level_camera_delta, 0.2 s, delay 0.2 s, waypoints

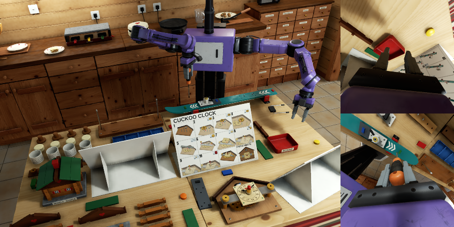R 58 789 1532, 0 100 0, -57 0 -82, 33. L 633 942 1256, -20 95 -25, 80 1 -61, 42. Base. Camera 1078, -4 57 82, 100 6 0

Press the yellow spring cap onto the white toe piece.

R500499500500500500468 L589532442504452497500 B501500500
